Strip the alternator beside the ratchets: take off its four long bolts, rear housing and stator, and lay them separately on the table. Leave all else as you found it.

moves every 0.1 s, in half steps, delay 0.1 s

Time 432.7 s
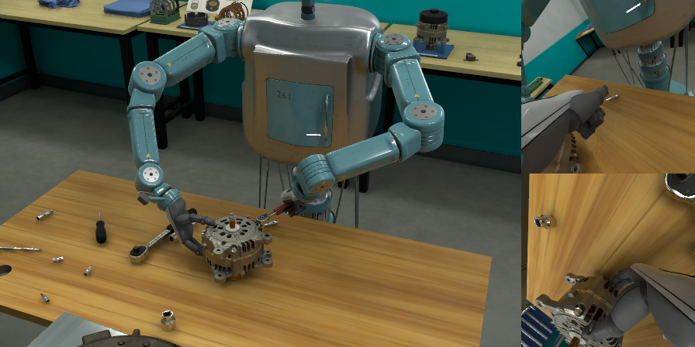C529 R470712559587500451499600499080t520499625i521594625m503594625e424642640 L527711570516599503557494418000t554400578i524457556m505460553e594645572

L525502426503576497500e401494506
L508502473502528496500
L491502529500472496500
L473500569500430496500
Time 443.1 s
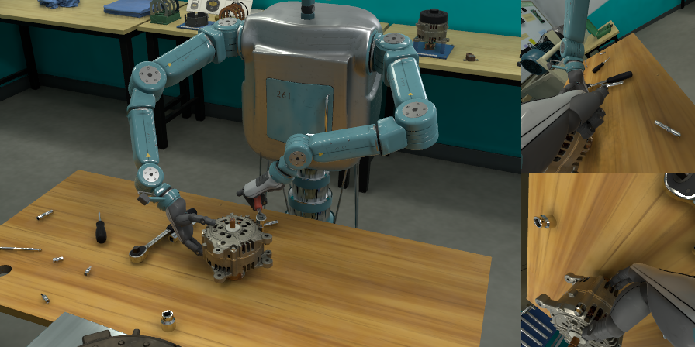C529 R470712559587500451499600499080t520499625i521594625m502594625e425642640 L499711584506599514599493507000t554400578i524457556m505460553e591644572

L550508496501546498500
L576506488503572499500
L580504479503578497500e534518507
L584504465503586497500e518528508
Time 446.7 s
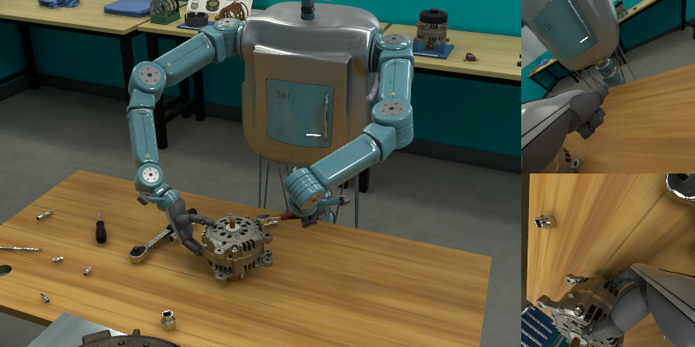C529 R470712559587500451499600499080t520499625i521594625m502594625e425642640 L531711557517599497514495401000t554400578i524457556m505460553e577644573

L495502526501474498500
L486500555501446498500
L470502576498422499500e585506497
L449504584498406499500e577502500
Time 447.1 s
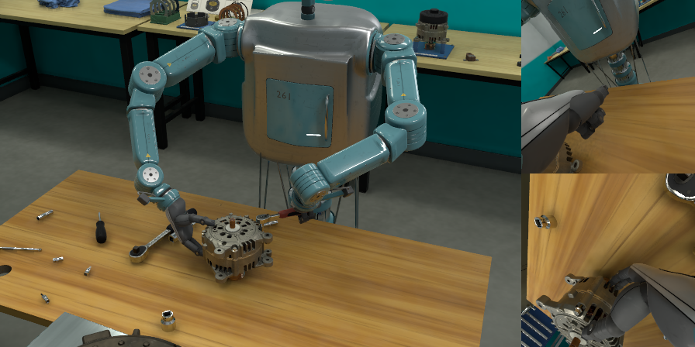C529 R470712559587500451499600499080t520499625i521594625m502594625e425642640 L530711564517598501538494408000t554400578i524457556m505460553e584644572

L431504581498398499500e555498500
L419504567500400500500e524496500
L418506546500410500500e495492498
L419506529500418500500e474484495
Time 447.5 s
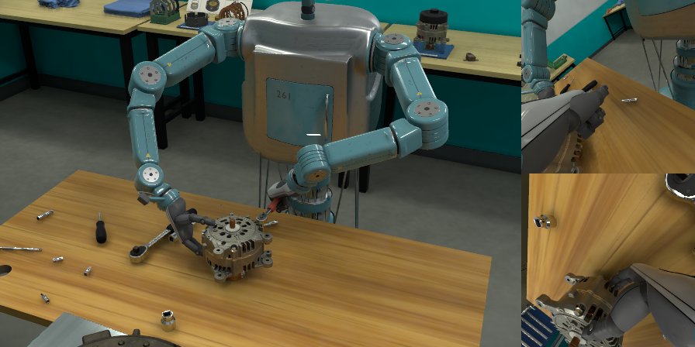C529 R470712559587500451499600499080t520499625i521594625m502594625e425642640 L515711580513599509589492456000t554400578i524457556m505460553e597644572

L420506517500424500500e457484494
L425508506500430500500e449492497
L446508498500450500500e458498501
L499506497501500498500
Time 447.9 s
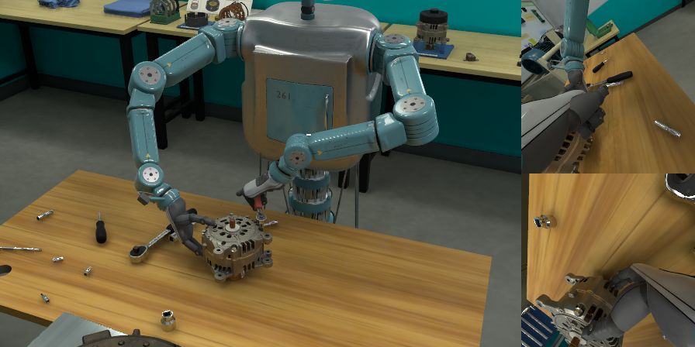C529 R470712559587500451499600499080t520499625i521594625m502594625e424642640 L499711584506599514599493508000t554400578i524457556m505460553e590640571

L548508495501546498500
L573506489503568499500
L577502480505576498500e541534507
L580504468505584498500
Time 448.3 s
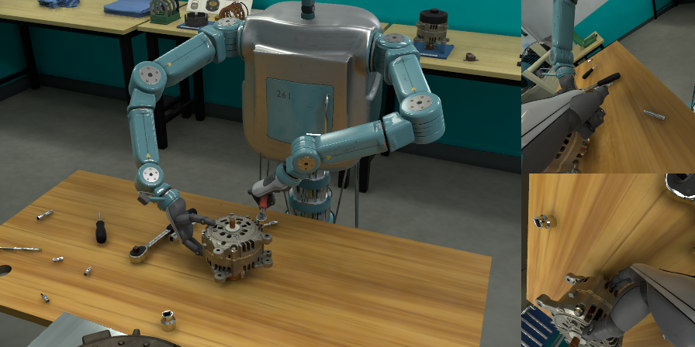C529 R470712559587500451499600499080t520499625i521594625m502594625e425642640 L508711583510599512597493479000t554400578i524457556m505460553e593639571

L586502451505594498500
L583502432505602498500
L571504416505606498500
L552502414505598498500
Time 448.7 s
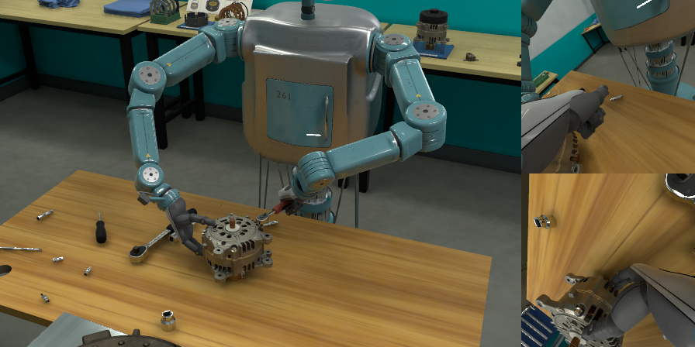C529 R470712559587500451499600499080t520499625i521594625m502594625e424642640 L525711572516599504563493423000t554400578i524457556m505460553e596645572

L532504420505584498500
Rt504557489 L515504452503550497500
L498502505500496496500e496494498
L483502552498448495500e555496494
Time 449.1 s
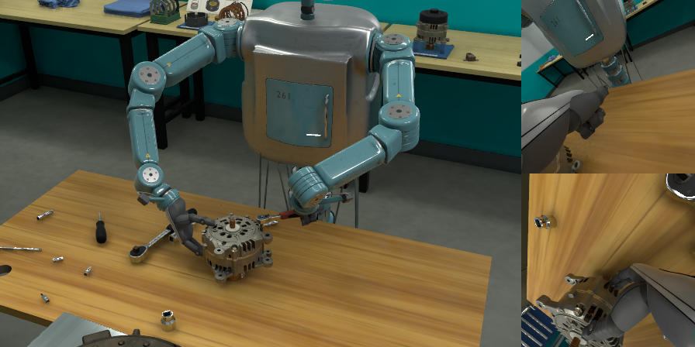C529 R470712559587500451499600499080t520499625i521594625m502594625e425642640 L531711559516599499522495403000t554400578i524457556m505460553e581645573

L462504579499416497500e578502498
Rm501481498 L440504585499402497500e567504502
L424504576499398497500e540502503
L416508559498402499500e513494499
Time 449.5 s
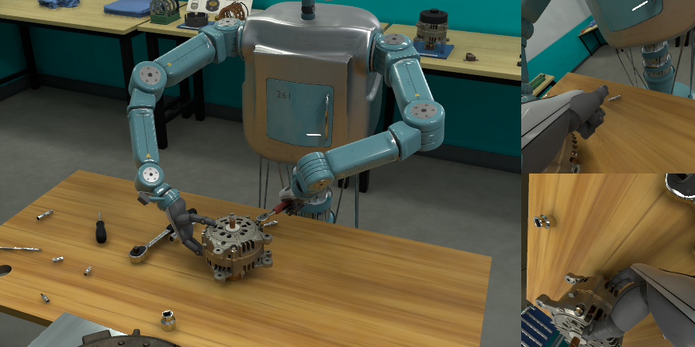C529 R470712559587500451499600499080t520499625i521594625m503594625e425642640 L522710575516599506574492433000t554400578i524457556m505460553e595645572

L417506539500412500500e486488496
L418508522500420500500
L421508510500426500500
Rt505557489 L429510501498434499500
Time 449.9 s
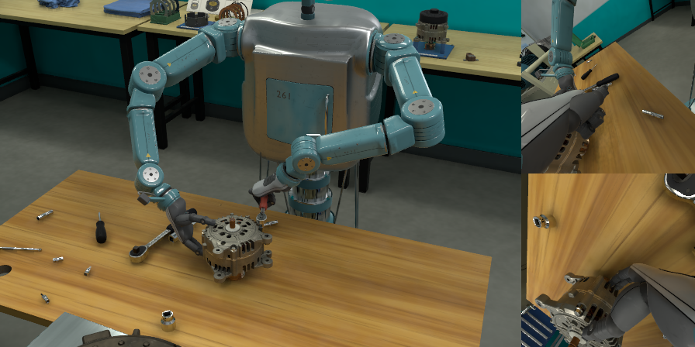C529 R470712559587500451499600499080t520499625i521594625m503594625e425642640 L504711584509599513599493490000t554400578i524457556m505460553e594642572

L470508498501472498500
L525510498501524498500
L567506493503562497500
L580506483503576497500
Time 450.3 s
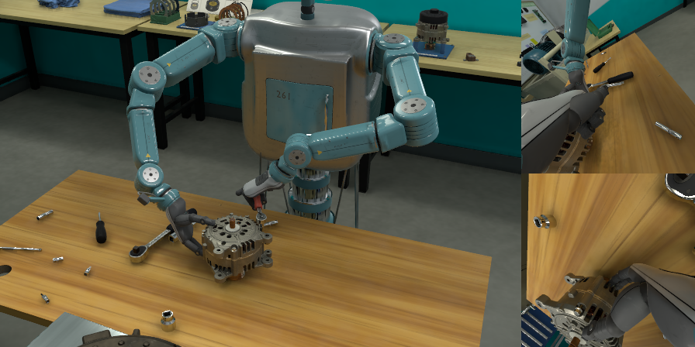C529 R470712559587500451499600499080t520499625i521594625m503594625e425642640 L502711584507599513600493498000t554400578i524457556m505460553e590641571

L580506473503582499500e533532508
L586504455505592498500
L587506438505600498500
L576504423505604498500
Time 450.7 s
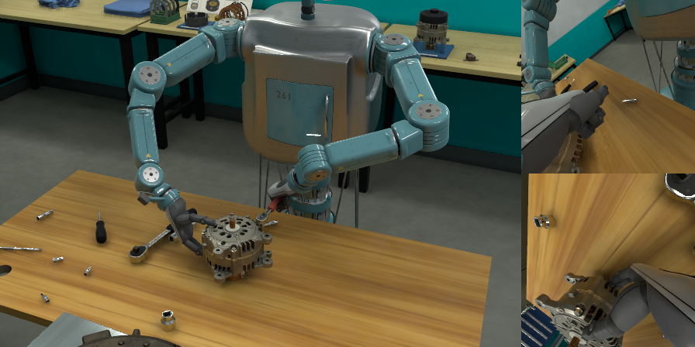C529 R470712559587500451499600499080t520499625i521594625m503594625e424642640 L520710577514599508581493441000t554400578i524457556m505460553e598645572

L560504411505604498500
L541502413504592495500
L521502433504568495500e405488506
L505502485502516496500
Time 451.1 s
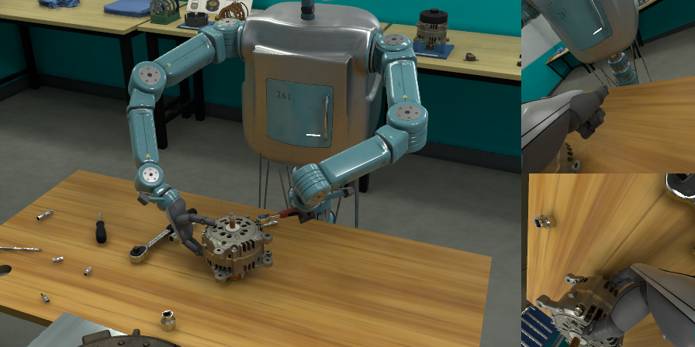C529 R470712559587500451499600499080t520499625i521594625m503594625e424642640 L531711561516599499526495404000t554400578i524457556m505460553e585646572

L488502536499464497500
L470504572497426497500
L449504584497406497500e572502500
L432504579499400497500
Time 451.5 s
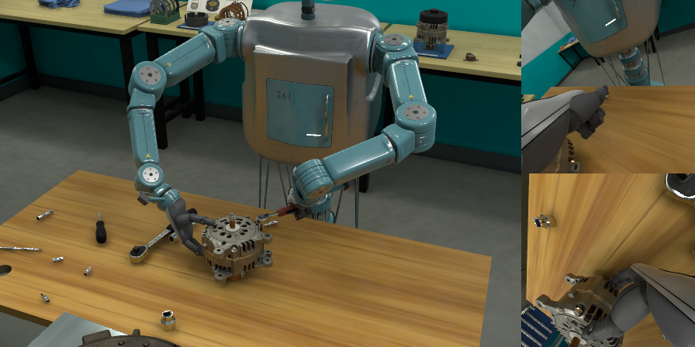C529 R470712559587500451499600499080t520499625i522594625m503594625e425642640 L527711569516599502554493416000t554400578i524457556m505460553e590646572

L418504564501400498500
L413506547500406500500
L416506530500416500500
L421508515500424500500
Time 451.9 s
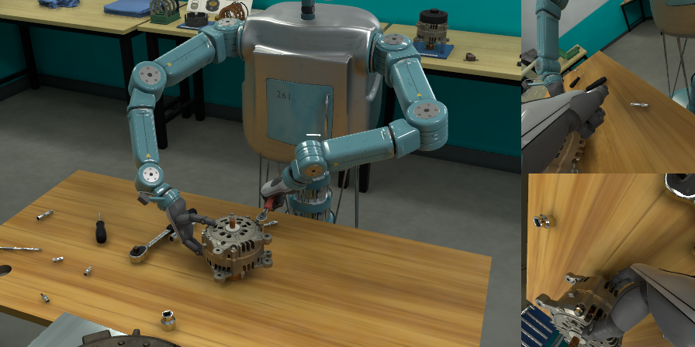C529 R470712559587500451499600499080t520499625i521594625m503594625e424642640 L510711582511599511595492471000t554400578i524457556m505460553e597645572

L426510504499430497500e447490496
L451510498499454497500e457494498
L504508495501504498500
L553506495503548499500
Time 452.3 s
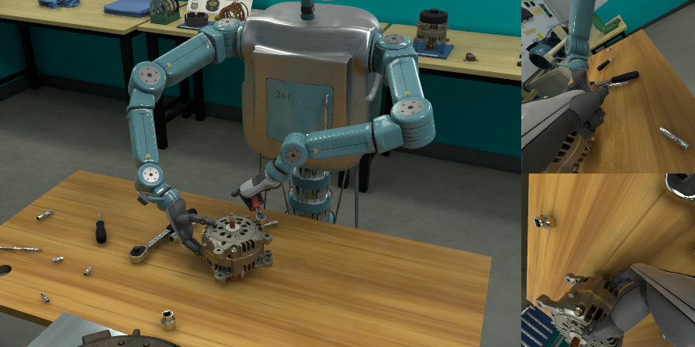C529 R470712559587500451499600499080t520499625i521594625m503594625e424642640 L498711584506599514599493510000t554400578i524457556m505460553e588642571

L576506486503572499500
L581504477503580497500e536524507
Rt505557489 L585504462503588497500e520532509
L586504446505596498500
